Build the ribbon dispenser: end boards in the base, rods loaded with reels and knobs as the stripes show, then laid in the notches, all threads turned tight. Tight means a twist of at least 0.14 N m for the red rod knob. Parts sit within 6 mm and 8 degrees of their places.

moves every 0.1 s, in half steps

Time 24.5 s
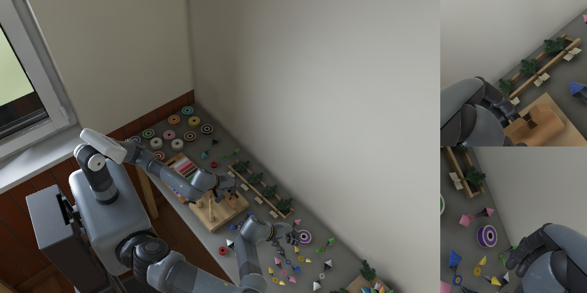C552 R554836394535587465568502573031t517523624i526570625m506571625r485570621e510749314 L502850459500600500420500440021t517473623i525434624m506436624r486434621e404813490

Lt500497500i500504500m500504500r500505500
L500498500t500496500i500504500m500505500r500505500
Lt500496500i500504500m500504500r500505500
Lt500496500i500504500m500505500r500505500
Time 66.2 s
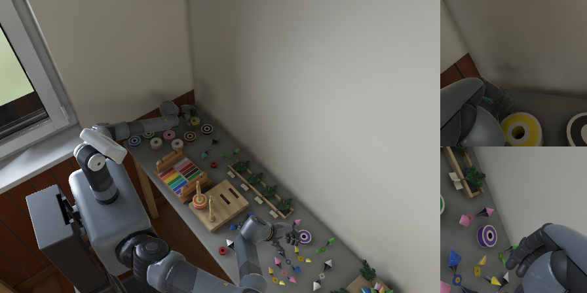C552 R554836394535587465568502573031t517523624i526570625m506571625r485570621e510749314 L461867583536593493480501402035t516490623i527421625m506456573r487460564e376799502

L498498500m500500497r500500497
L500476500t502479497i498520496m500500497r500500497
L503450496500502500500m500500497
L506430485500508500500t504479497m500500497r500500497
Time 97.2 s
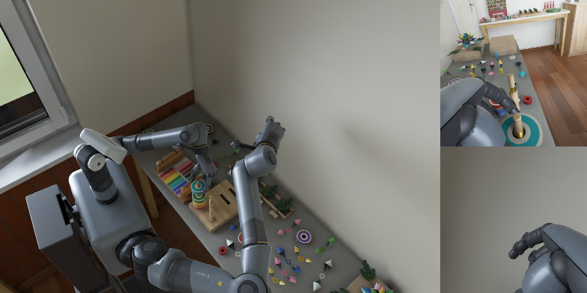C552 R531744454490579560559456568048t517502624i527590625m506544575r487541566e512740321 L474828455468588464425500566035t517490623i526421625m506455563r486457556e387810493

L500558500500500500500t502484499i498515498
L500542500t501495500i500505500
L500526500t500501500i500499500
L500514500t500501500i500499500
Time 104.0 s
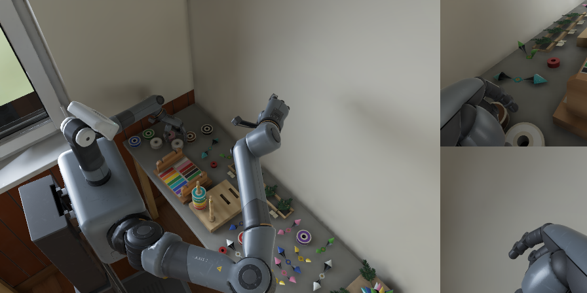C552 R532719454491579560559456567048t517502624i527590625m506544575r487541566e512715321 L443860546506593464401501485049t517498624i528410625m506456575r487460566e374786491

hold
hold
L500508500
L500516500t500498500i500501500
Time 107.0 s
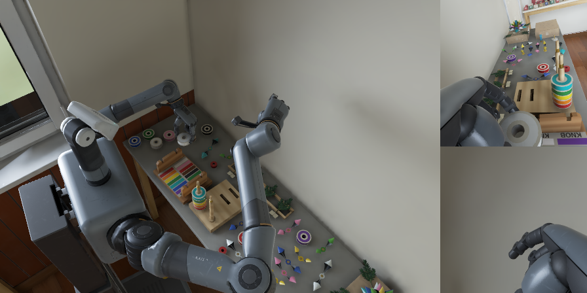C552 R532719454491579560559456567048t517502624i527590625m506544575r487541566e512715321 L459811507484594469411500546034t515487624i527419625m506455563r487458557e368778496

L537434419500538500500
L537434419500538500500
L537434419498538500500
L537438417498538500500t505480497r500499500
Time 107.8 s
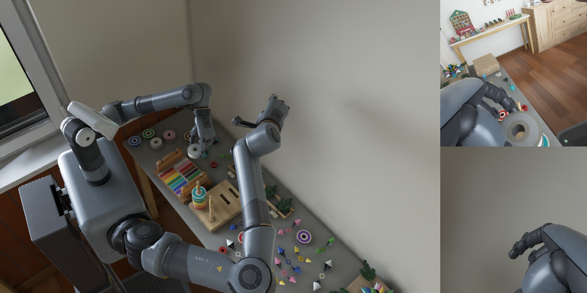C552 R532719454491579560559456567048t517502624i527590625m506544575r487541566e512715321 L474788470468593483452500587034t517488624i527419625m506455563r486457557e396772506

L535518416500538500500e575492497
L537526417500536500500e574490493
L535528418498536498500
L534528420498536498500
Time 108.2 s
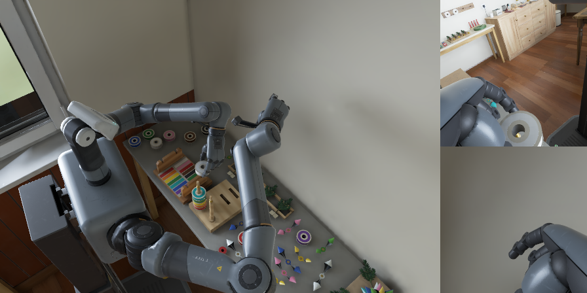C552 R532719454491579560559456567048t517502624i527590625m506544575r487541566e512715321 L481793452465593492479500598034t517488624i527419625m506455563r486457557e414772502

L532530424500534498500e576498469
L526544435500528498500e560488479
L519556454500520500500
L510560475498510500500
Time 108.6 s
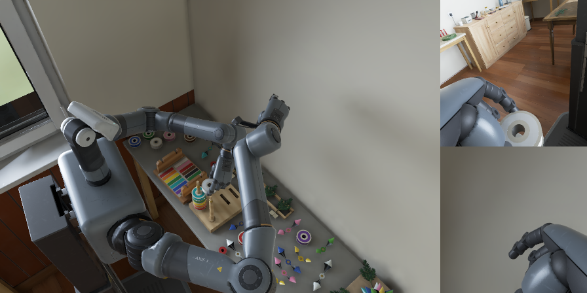C552 R532719454491579560559456567048t517502624i527590625m506544575r487541566e512715321 L487801439464593500499499600034t517488624i527419625m506455563r486457557e427771496

L503556492498504498500
L498534500
L498510500
hold
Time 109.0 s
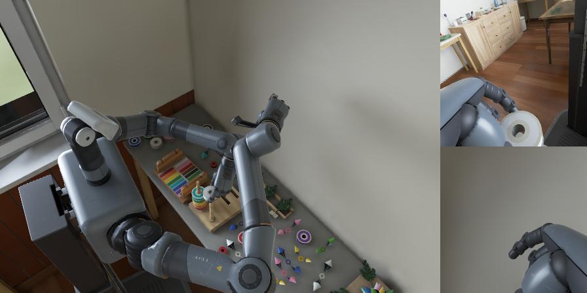C552 R532719454491579560559456567048t517502624i527590625m506544575r487541566e512715321 L487811437464593501503500600034t517488624i527419625m506455563r486457557e427774494

hold
L500508500502500500500
L500516500
L500526500502500500500
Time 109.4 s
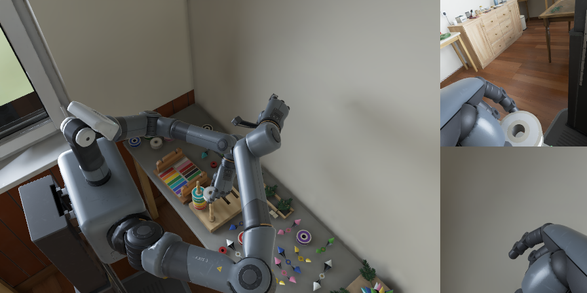C552 R532719454491579560559456567048t517502624i527590625m506544575r487541566e512715321 L488812437464593501503499600034t517488624i527419625m506455563r486457557e427774494

L500534500
L500542500502500500500
L500548500
L498558498
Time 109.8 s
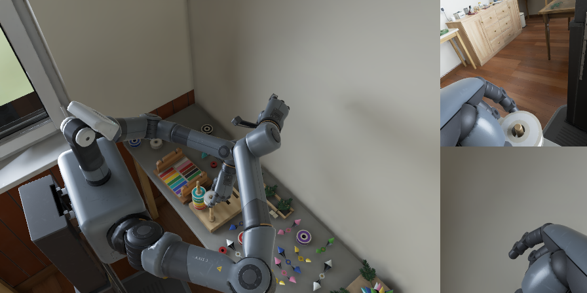C552 R532719454491579560559456567048t517502624i527590625m506544575r487541566e512715321 L488821437464593503503498600034t517488624i527419625m506455563r486457557e427776492

L500564500
L500572500
L500578500
L500582500
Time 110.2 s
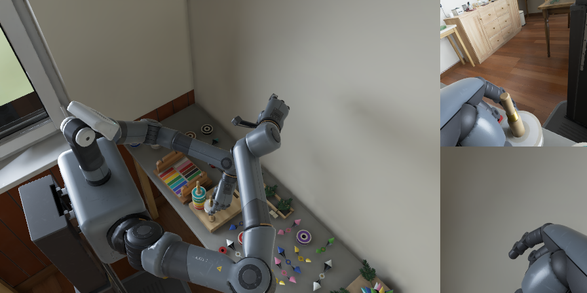C552 R532719454491579560559456567048t517502624i527590625m506544575r487541566e512715321 L488838437464593503503498600034t517488624i527419625m506455563r486457557e427780488

L500582500
L500574500
L500562500t502484498i498515498
L498544500t501495500i500505500
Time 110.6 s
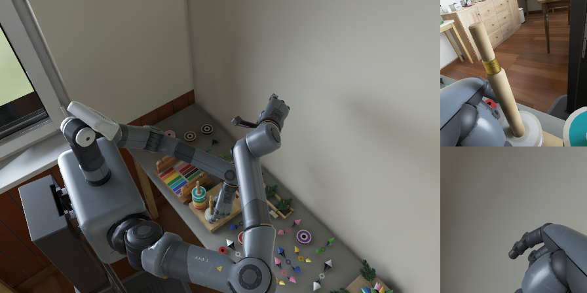C552 R532719454491579560559456567048t517502624i527590625m506544575r487541566e512715321 L488854437464593503503498600034t517488624i527419625m506455563r486457557e428784482

L498530500t500501500i500499500
L500514500t500501500i500499500
Lt500502500i500499500
Lt500502500i500498500
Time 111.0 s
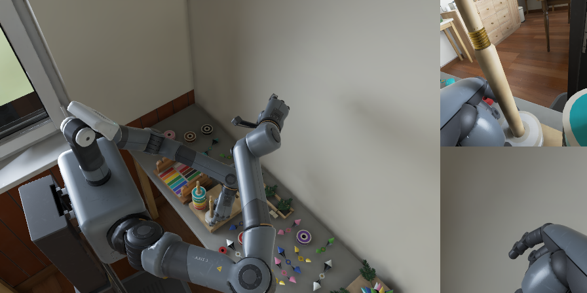C552 R532719454491579560559456567048t517502624i527590625m506544575r487541566e512715321 L488858437464593503503498600037t516490624i527417625m506455563r486457557e429784480

Lt501506500i501495500m500500502r500501501
Lt501507500i501493500m500501505r500501505
Lt500506500m500500506r500501505
Lm500500506r500501505
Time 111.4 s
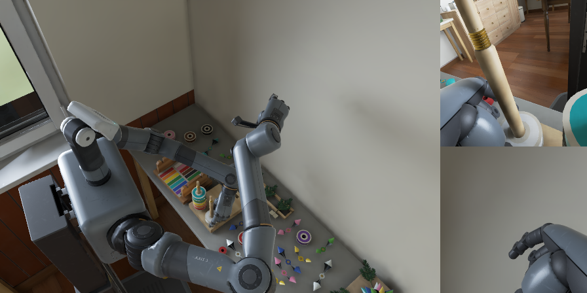C552 R532719454491579560559456567048t517502624i527590625m506544575r487541566e512715321 L488858438464593503503498600046t517496624i527411625m506456567r487458560e429784480

L500496500m500500506r500501505
L500472500m500501505r500501504
L500444500r500501503
L498422500
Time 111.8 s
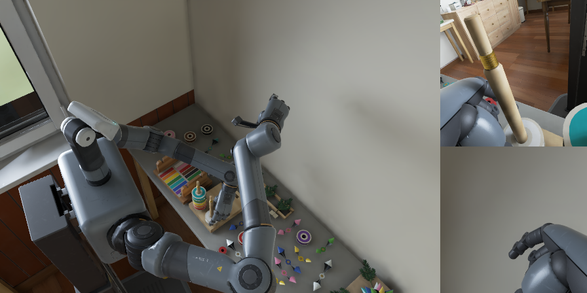C552 R532719454490579560559456567048t517502624i527590625m506544575r487541566e512715321 L488852437464593503503498600048t517498624i528410625m506456574r487460566e427783483

L498406500m500500501r500500501e493476535
L500396500
L500394500
L498394500
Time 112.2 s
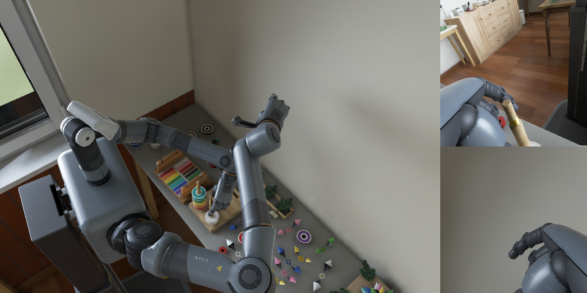C552 R532719454491579560559456567048t517502624i527590625m506544575r487541566e512715321 L488830437465594503503498600048t517498624i528410625m506456575r487460567e426778490

L494398501500502500500
L480416511500508500500
L462438521500514502500
L440464533500524502500e474472539
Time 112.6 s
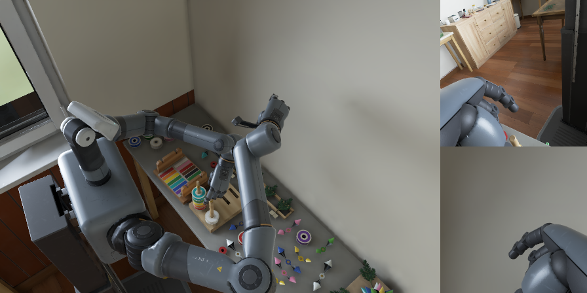C552 R532719454490579560559456567048t517502624i527590625m506544575r487541566e512715321 L483811440465594505508498600048t517498624i528410625m506456575r487460567e424773496

L421486543500532502500e462458551
L412496547500536502500e455448554
L410498549500536502500e453452545
L408500549499538504500e449448543
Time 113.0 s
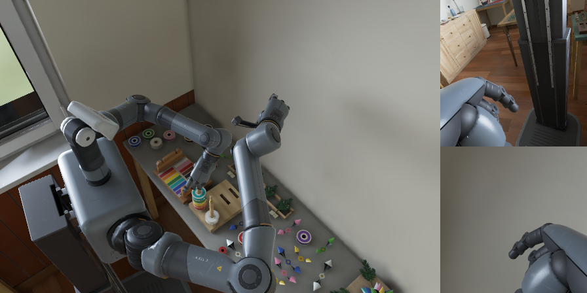C552 R532719454490579560559456567048t517502624i527590625m506544575r487541566e512715321 L467809449467594513530497595048t517498624i528410625m506456575r487460567e415763507

L405502550499538504500e444452536
L407504553500538502500e443448532
L409508555500538502500e441446527
L420518561500538502500e445460518
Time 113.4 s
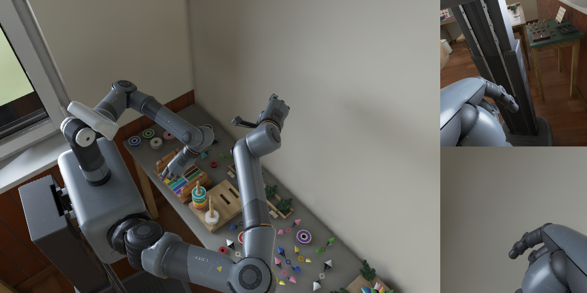C552 R532719454490579560559456567048t517502624i527590625m506544575r487541566e512715321 L445809462472593523559498581048t517498624i528410625m506456575r487460567e402752514

L429528566500536502500e446472510
L439540572500536502500
L444548578500536502500
L445550583500536502500
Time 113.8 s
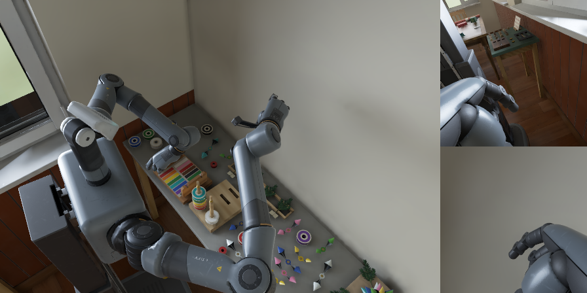C552 R532719454490579560559456567048t517502624i527590625m506544575r487541566e512715321 L431818478479593529579499562048t517498624i528410625m506456575r487460567e390747516

L447550581500536500500
L447552579502536500500
L447552579502534500500
L449550581500534500500
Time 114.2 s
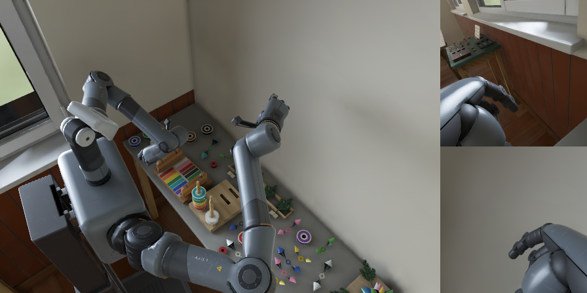C552 R532719454491579560559456567048t517502624i527590625m506544575r487541566e512715321 L420829496486593534592499539048t517498624i528410625m506456575r487460567e380743515

L447550583500536500500
L447550581500536500500
L449550579500536498500
L447550581502536498500
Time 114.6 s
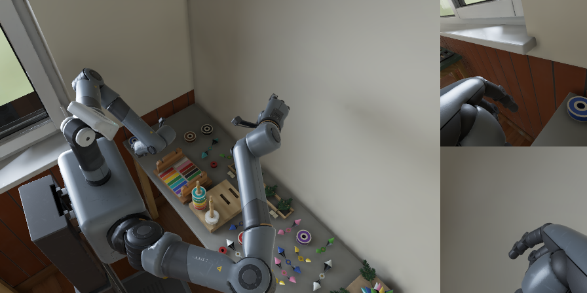C552 R532719454491579560559456567048t517502624i527590625m506544575r487541566e512715321 L409840514496593535599499513048t517498624i528410625m506456575r487460567e373739514

L445552583502536500500
L447552583500536500500
L447552585500536500500
L447550581500536498500
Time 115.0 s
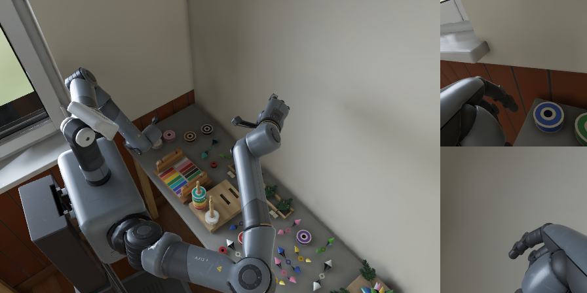C552 R532719454491579560559456567048t517502624i527590625m506544575r487541566e512715321 L398851533505593536599500486048t517498624i528410625m506456575r487460567e368738513

L450546575500534498500
L458540564500528500500
L468532552500522500500
L481518530500514498500
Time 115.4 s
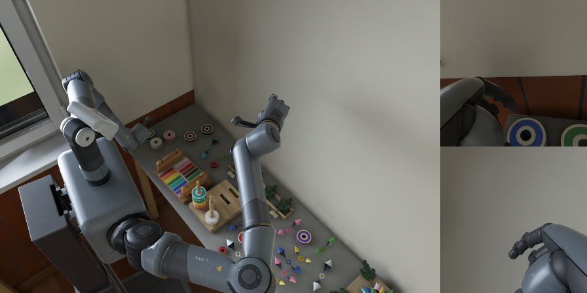C552 R531719454491579560559456567048t517502624i527590625m506544575r487541566e512715321 L389860547512593533594500466048t517498624i528410625m506456575r487460567e365739512

hold
hold
L500500498
hold
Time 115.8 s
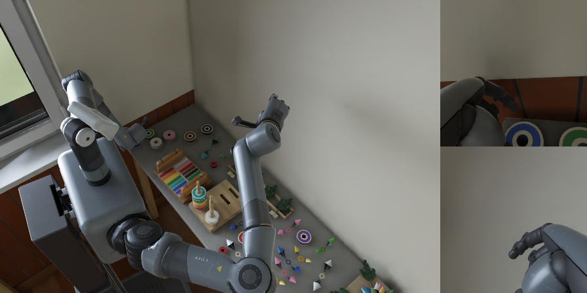C552 R532719454491579560559456567048t517502624i527590625m506544575r487541566e512715321 L388860548514593533593499463048t517498624i528410625m506456575r487460567e365739511

L500510500
L500518500t500498500i500502500
L500524500t500496500i500504500
L500526500t500496500i500504500
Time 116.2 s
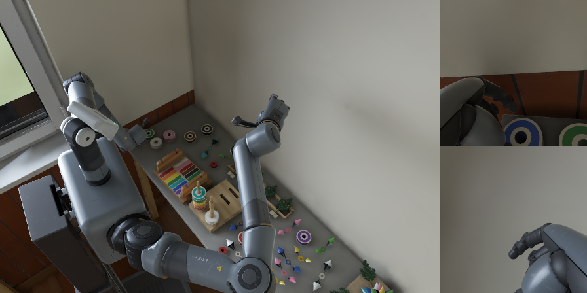C552 R532719454491579560559456567048t517502624i527590625m506544575r487541566e512715321 L388864549514593533593499463046t517496624i527412625m506456575r487460567e365742511

L500524498t500496500i500504500
L500518498t500496500i500505500
L498510500
Lt500497500i500505500
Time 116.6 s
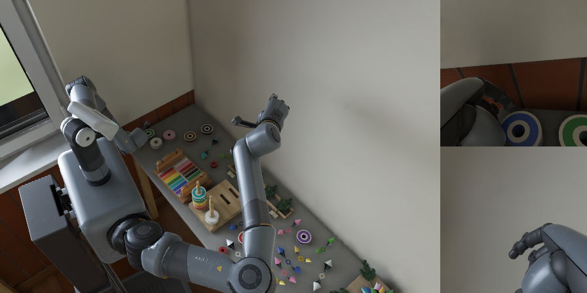C552 R532719454491579560559456567048t517502624i527590625m506544575r487541566e512715321 L388868548514593533593499463039t517492624i527417625m506456575r487460567e366746511

L500500500t500497500i500505500
Li500505500
Lt500498500i500503500
Lt500490500i499510499m500500497r500500498
L500496500t501482499i499517497r500500497
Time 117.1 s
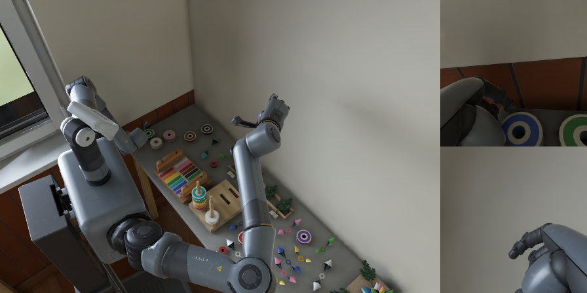C552 R532719454491579560559456567048t517502624i527590625m506544575r487541566e512715321 L388868548514593533593499463036t517491624i527420625m506456575r487460567e366746511

L502474500t501480498i498518496m500500497
L505450497500496500500t502479497i498520496m500500497r500500497
L515436484500490500500t503479497m500500497r500500497
L527432470500484502500m500500497r500500497
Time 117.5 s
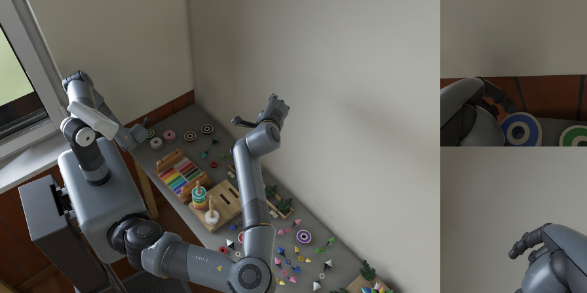C552 R532719454491579560559456567048t517502624i527590625m506544575r487541566e512715321 L389860548513593534594499466034t515489624i526422625m506456571r487460563e365738512

L541440456500474502500m500500497r500500497
L553452445500466500500
L558460440500462500500t504479498m500500497r500499497
L560462438500462500500
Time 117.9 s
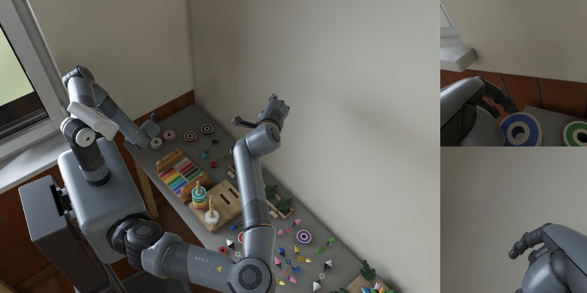C552 R532719454491579560559456567048t517502624i527590625m506544575r487541566e512715321 L400847535505593536599499490034t515489623i526422625m506456567r487459559e367735513

L562460437500462500500m500500497r500499498
L560460436500462502500
L560462436500460502500e539518510
L562462439500460500500t504479497m500499499r500499499e541514510
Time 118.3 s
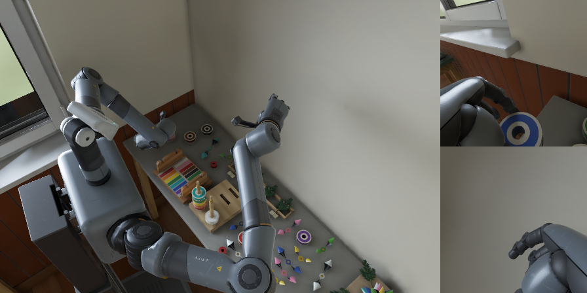C552 R532719454491579560559456567048t517502624i527590625m506544575r487541566e512715321 L412838521494593536598499519034t515490624i526422625m506456564r487458557e374739515

L562460439498462500500
L560460436498462500500
L560460436500460500500
L560462438500460502500
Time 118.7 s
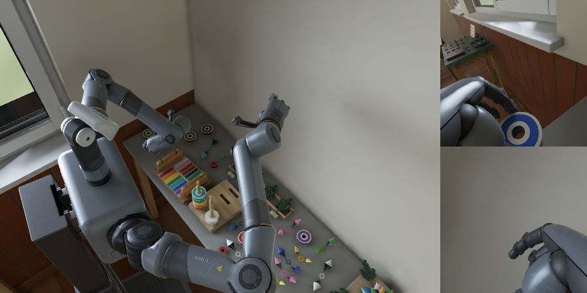C552 R532719454491579560559456567048t517502624i527590625m506544575r487541566e512715321 L425829507484593533589499546035t516489623i526422625m506455563r486458556e382742516

L560462438498462500500
L557462442498464500500
L548468451500468500500
L536476461500474500500
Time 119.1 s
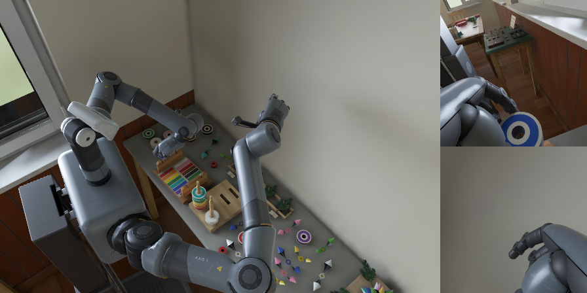C552 R532719454491579560559456567048t517502624i527590625m506544575r487541566e512715321 L436821494476593527573499568035t516489623i526422625m506455563r486458556e390745516

L519486479498486500500
hold
Lt505479498
hold
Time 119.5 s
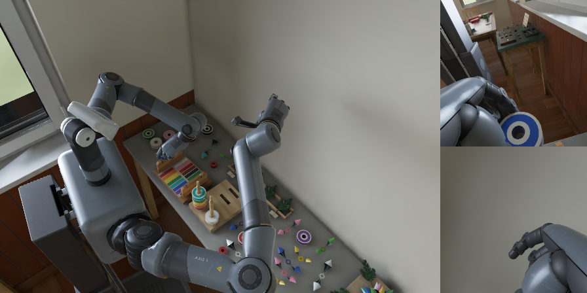C552 R532719454491579560559456567048t517502624i527590625m506544575r487541566e512715321 L439819492474593525569500572035t516489623i526422625m506455563r486458556e392746516

hold
L502500500
B500500505
B500500518
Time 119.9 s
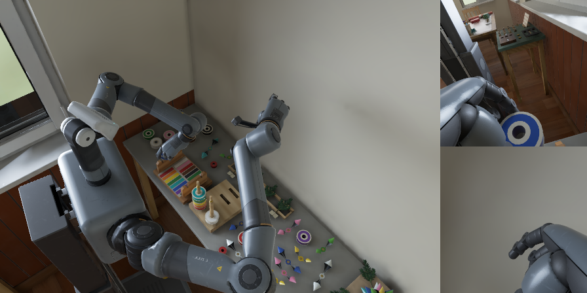C552 R532719454490579560559456568048t517502624i527590625m506544575r487541566e513715321 L439819492474593525569500572035t518490624i526422625m506455563r486458556e392746516

R498500502 L498500500 B500500537
R495500505 B500500553
L495502505 B500500560
R495500505500498500500 B500500560
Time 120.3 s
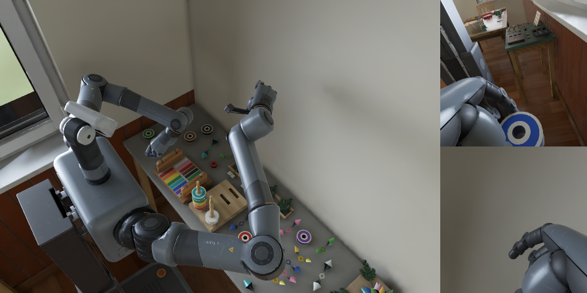C552 R521719472482579558549456575048t517502624i527590625m506544575r487541566e521715337 L424819496471593521558500581035t518490624i526422625m506455563r486458556e373746514

L498500500t502479497 B500500552
R503498496500500500500 B500500538
B500500519
R505500495 L505498497
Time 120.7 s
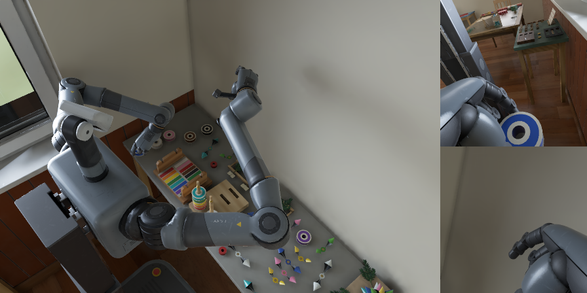C552 R508719487475579555539456581048t517502624i527590625m506544575r487541566e526715353 L409819498469594517548500588035t517490624i526422625m506455563r486458556e358745509

R505500495
hold
hold
hold
